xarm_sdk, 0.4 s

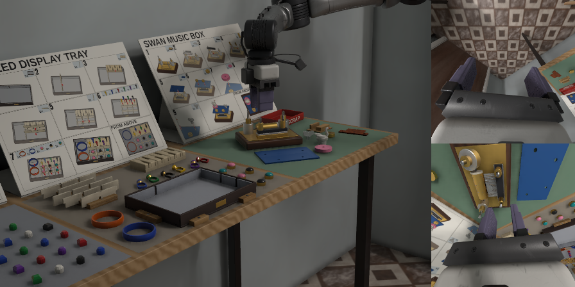R 468 -652 113, 0 0 -100, 87 49 0, 29. L 497 -48 232, 0 0 -100, 0 -100 0, 94. Base. Camera 1998 -544 479, -95 -14 -29, -14 99 -3
right.set_servo_cartesian([468.3, -651.9, 112.9, 179.9, 0.1, 119.3])
right.set_gripper_position(267)
left.set_servo_cartesian([496.7, -47.9, 231.9, 180.0, 0.0, 0.0])
left.set_gripper_position(850)
base.move(0.0, 0.0, 0.0)

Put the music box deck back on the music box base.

right.set_servo_cartesian([514.7, -608.5, 97.4, 179.9, 0.1, 113.7])
right.set_gripper_position(750)
left.set_servo_cartesian([496.8, -47.5, 232.0, 180.0, 0.0, 0.0])
